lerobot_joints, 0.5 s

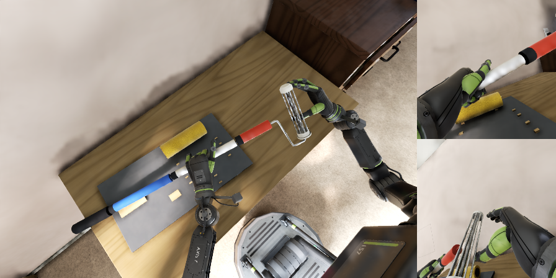R joints 2 29 13 110 121 -30 -23, 497 -253 1036, 49 87 -2, 66 -35 67, 96, tips 14 -7 123, 21 106 124, 4 106 125, -13 107 122, -28 103 103. L joints 48 41 -64 102 -20 -21 101, 591 50 924, 53 -61 -59, -69 10 -72, 0, tips 64 -97 78, 22 -34 69, 6 -32 58, -12 -30 53, -28 -43 68. Torso joints 362. Base. Camera 387 213 1668, 29 -25 -92, -66 -76 0
{"right_j1.pos": 2.5, "right_j2.pos": 29.0, "right_j3.pos": 13.0, "right_j4.pos": 110.3, "right_j5.pos": 121.1, "right_j6.pos": -30.2, "right_j7.pos": -22.5, "right_grip.pos": 100, "right_thumb_x.pos": 13.9, "right_thumb_y.pos": -6.5, "right_thumb_z.pos": 123.3, "right_index_x.pos": 21.1, "right_index_y.pos": 105.5, "right_index_z.pos": 124.1, "right_middle_x.pos": 4.1, "right_middle_y.pos": 106.3, "right_middle_z.pos": 125.1, "right_ring_x.pos": -12.8, "right_ring_y.pos": 106.6, "right_ring_z.pos": 122.0, "right_little_x.pos": -27.8, "right_little_y.pos": 103.4, "right_little_z.pos": 102.8, "left_j1.pos": 48.2, "left_j2.pos": 41.2, "left_j3.pos": -64.4, "left_j4.pos": 102.1, "left_j5.pos": -19.8, "left_j6.pos": -20.8, "left_j7.pos": 100.8, "left_grip.pos": 0, "left_thumb_x.pos": 64.4, "left_thumb_y.pos": -96.9, "left_thumb_z.pos": 77.8, "left_index_x.pos": 21.5, "left_index_y.pos": -33.5, "left_index_z.pos": 69.2, "left_middle_x.pos": 5.7, "left_middle_y.pos": -31.9, "left_middle_z.pos": 58.1, "left_ring_x.pos": -11.6, "left_ring_y.pos": -30.4, "left_ring_z.pos": 53.4, "left_little_x.pos": -28.4, "left_little_y.pos": -42.8, "left_little_z.pos": 67.7, "t1.pos": 362.2, "forward.pos": 0.0, "left.pos": 0.0, "turn_left.pos": 0.0}

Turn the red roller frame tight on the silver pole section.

{"right_j1.pos": 9.9, "right_j2.pos": 48.7, "right_j3.pos": 1.2, "right_j4.pos": 118.5, "right_j5.pos": 114.7, "right_j6.pos": -9.9, "right_j7.pos": -0.5, "right_grip.pos": 100, "right_thumb_x.pos": 16.7, "right_thumb_y.pos": -7.8, "right_thumb_z.pos": 123.1, "right_index_x.pos": 20.5, "right_index_y.pos": 106.1, "right_index_z.pos": 123.5, "right_middle_x.pos": 4.2, "right_middle_y.pos": 106.0, "right_middle_z.pos": 125.0, "right_ring_x.pos": -12.8, "right_ring_y.pos": 106.6, "right_ring_z.pos": 122.1, "right_little_x.pos": -28.1, "right_little_y.pos": 104.5, "right_little_z.pos": 101.8, "left_j1.pos": 49.2, "left_j2.pos": 41.3, "left_j3.pos": -65.6, "left_j4.pos": 102.5, "left_j5.pos": -18.5, "left_j6.pos": -22.7, "left_j7.pos": 100.1, "left_grip.pos": 0, "left_thumb_x.pos": 64.6, "left_thumb_y.pos": -95.0, "left_thumb_z.pos": 79.9, "left_index_x.pos": 21.5, "left_index_y.pos": -34.1, "left_index_z.pos": 65.1, "left_middle_x.pos": 5.5, "left_middle_y.pos": -34.5, "left_middle_z.pos": 57.3, "left_ring_x.pos": -11.6, "left_ring_y.pos": -32.6, "left_ring_z.pos": 50.1, "left_little_x.pos": -28.6, "left_little_y.pos": -43.8, "left_little_z.pos": 65.9, "t1.pos": 362.3, "forward.pos": 0.0, "left.pos": -0.2, "turn_left.pos": 0.0}
